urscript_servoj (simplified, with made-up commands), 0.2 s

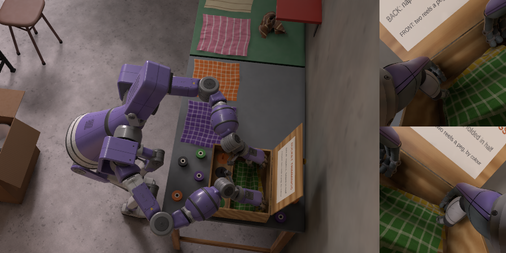R joints 112 53 -75 99 44 -61 53, 670 -231 842, 22 0 -98, 98 0 22, 24, tips 15 28 124, 21 66 126, 4 67 125, -13 67 122. L joints 123 10 -89 80 43 -76 75, 664 -56 840, 15 0 -99, -99 0 -15, 24, tips 15 -27 124, 21 -66 125, 4 -67 126, -12 -67 122. Torso joints 267. Base. Camera 481 -859 2583, -7 49 -87, 99 14 -1
right: servoj([1.9469, 0.9275, -1.3025, 1.7243, 0.7742, -1.0577, 0.9213])
right: rq_move(191)
right: set_thumb([0.015, 0.028, 0.124])
right: set_index([0.021, 0.066, 0.126])
right: set_middle([0.004, 0.067, 0.125])
right: set_ring([-0.013, 0.067, 0.122])
left: servoj([2.1449, 0.1763, -1.5463, 1.3958, 0.7495, -1.3286, 1.3131])
left: rq_move(191)
left: set_thumb([0.015, -0.027, 0.124])
left: set_index([0.021, -0.066, 0.125])
left: set_middle([0.004, -0.067, 0.126])
left: set_ring([-0.012, -0.067, 0.122])
set_torso([0.267])
set_base([0.000, 0.000, 0.0000])

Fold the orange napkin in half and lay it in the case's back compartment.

right: servoj([1.9928, 0.9248, -1.2911, 1.7192, 0.8491, -1.1129, 0.8786])
right: rq_move(189)
right: set_thumb([0.015, 0.027, 0.125])
right: set_index([0.021, 0.067, 0.126])
left: servoj([2.1881, 0.1785, -1.5451, 1.4085, 0.7903, -1.3480, 1.3100])
left: set_thumb([0.015, -0.028, 0.124])
left: set_middle([0.004, -0.066, 0.126])
